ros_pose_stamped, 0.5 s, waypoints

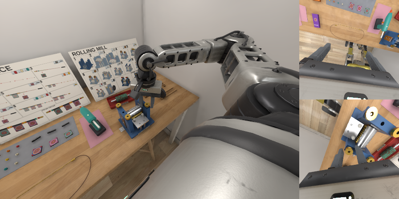R 336 -233 132, 1 0 -100, 76 65 0, 36. L 342 207 351, 0 0 -100, 0 -100 0, 110. Base. Head -40 46. Camera 102 -52 470, 53 -45 -72, -64 -77 0
right_pose: {position: {x: 0.3357, y: -0.2325, z: 0.1322}, orientation: {x: 0.420, y: 0.907, z: 0.001, w: 0.003}}
right_gripper: {position: 0.0361}
left_pose: {position: {x: 0.3424, y: 0.2069, z: 0.3512}, orientation: {x: 1.000, y: 0.001, z: 0.000, w: 0.000}}
left_gripper: {position: 0.1100}
base: {forward: 0.0000, left: 0.0000, turn_left: 0.000}
head: {pan: -0.699, tilt: 0.804}

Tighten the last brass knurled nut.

right_pose: {position: {x: 0.3352, y: -0.2330, z: 0.1322}, orientation: {x: -0.104, y: 0.995, z: 0.000, w: 0.001}}
left_pose: {position: {x: 0.3425, y: 0.2069, z: 0.3514}, orientation: {x: 1.000, y: 0.001, z: 0.000, w: 0.000}}
